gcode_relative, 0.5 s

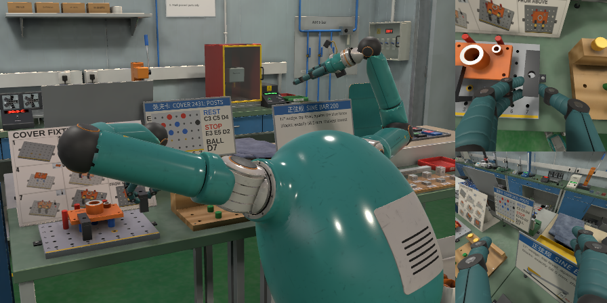R 405 -424 403, 88 21 -42, 28 -96 11, 126, tips 0 -75 146, 12 74 147, -12 74 147. L 493 198 110, 54 -19 -82, -33 -94 0, 18, tips 0 17 145, 12 -18 146, -12 -18 146. Base. Camera -642 956 547, 70 -67 -23, -70 -72 -1

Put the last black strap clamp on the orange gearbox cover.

T2 G91 G1 X9.0 Y80.7 Z-17.4 A0.0 B0.0 C0.0 S3.7
